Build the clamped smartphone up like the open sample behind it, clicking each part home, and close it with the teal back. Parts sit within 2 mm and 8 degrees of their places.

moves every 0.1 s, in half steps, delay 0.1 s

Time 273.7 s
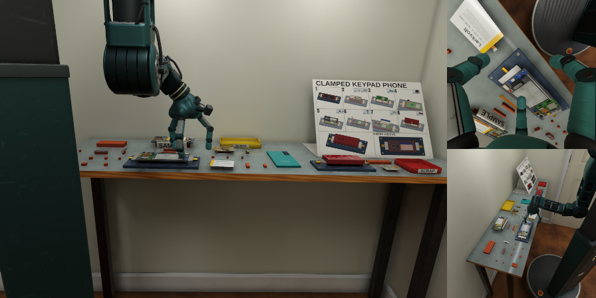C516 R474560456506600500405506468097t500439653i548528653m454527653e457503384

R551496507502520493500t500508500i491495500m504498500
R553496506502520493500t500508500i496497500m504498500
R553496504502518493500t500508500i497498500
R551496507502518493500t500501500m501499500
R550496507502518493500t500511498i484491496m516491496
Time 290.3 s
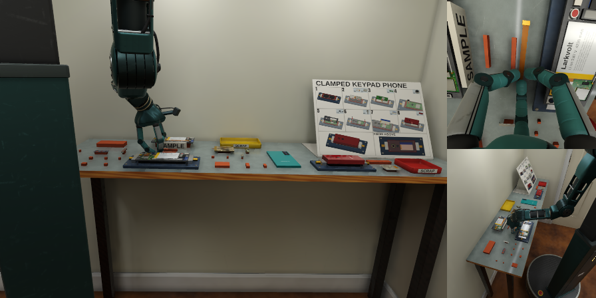C516 R443570483518598502460509409010t500488651i512507653m488507652e451502406

R501524502498496501500t500497501
R502522499t500497501m495503503
R502522499m494504504
R502524499m493504504
Rm492505505
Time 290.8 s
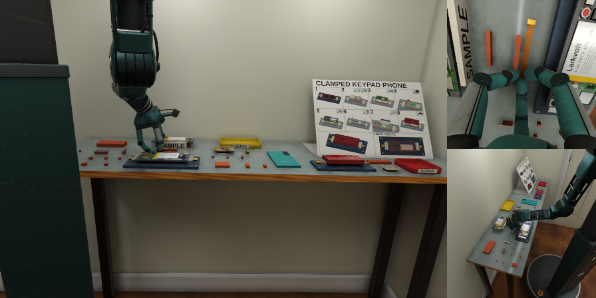C516 R443572484518598503464509407008t500487652i513507652m492504650e450501407

Rm491505505
R500524500t500496502m490506506
R497524503m489507506
R493524505m487507506
R492524507i500500502m486508507
R490526508i499499502m485508507
R488526509t500496502m485509507
R488526509501502502500i495497500m484509507
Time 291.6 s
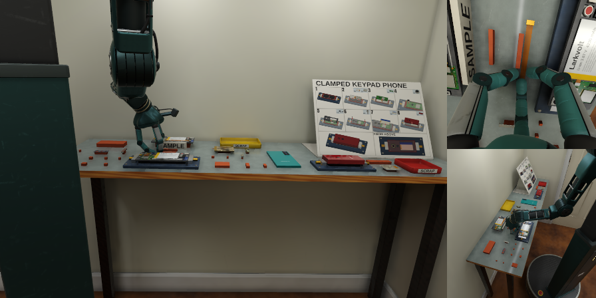C516 R442572485518598503464509407011t500486652i515509653m492505650e449501409

R488528509t500501500i493496499m484509507
R488528509t500502499i491495498m484509507
R488530509t500503499i488493497m484509507
R488530507t500502499i486492496m483510507
R491530503i484491495
